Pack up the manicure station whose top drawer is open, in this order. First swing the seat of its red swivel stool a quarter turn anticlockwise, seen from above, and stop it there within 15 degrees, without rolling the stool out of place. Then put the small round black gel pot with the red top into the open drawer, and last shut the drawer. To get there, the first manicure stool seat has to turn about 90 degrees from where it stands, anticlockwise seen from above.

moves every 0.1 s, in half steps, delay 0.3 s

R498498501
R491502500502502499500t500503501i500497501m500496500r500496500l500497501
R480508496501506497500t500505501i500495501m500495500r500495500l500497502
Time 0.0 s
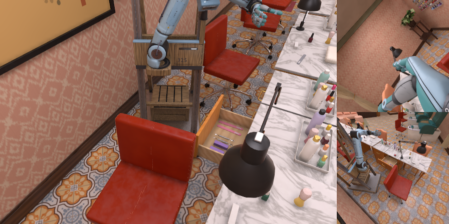C544 R621614533558497419418496442096t515488623i521606624m504606625r487607622l472604602e525589585

R460522491504514496500m500495500r500495500
R436536483507524492500t500504500i500496500m500495500r500496500
R411550475512534487500t500507501i500497500m500498500l500497501
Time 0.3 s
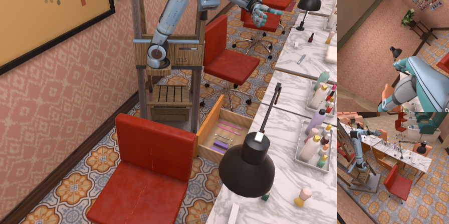C544 R621614533558497418418496442096t515488623i521605624m504605625r487606622l472603603e525589585

R393560469515540486500t500519502i500491501m500495500l500497501
R380568466516546483500t500504501i500498500m500499500l500499501
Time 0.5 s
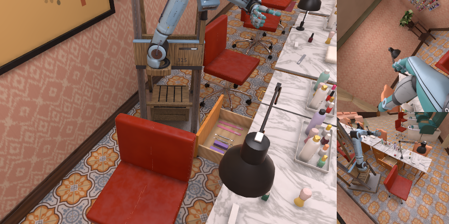C544 R617616532554498416416498446093t515493624i521600625m504601625r488601622l472602604e524589585

R375570464516548483500t500495499i500502500
R375572464516548483500
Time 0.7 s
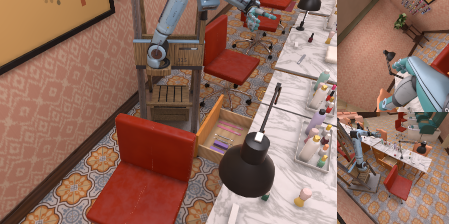C544 R612619530548498412412502452089t515495624i521598625m504599625r488600622l472601604e524588585

R375572464519548484500
R374572462519548484500
